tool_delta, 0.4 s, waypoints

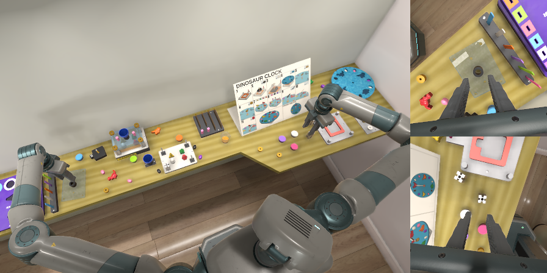R 452 1081 603, -1 100 -1, 41 -1 -91, 34. L -647 1105 384, 0 100 0, -98 0 18, 42. Base. Camera 2041, -3 88 47, 100 3 0

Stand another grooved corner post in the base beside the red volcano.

R527505510500501500500 L500500500500500500500
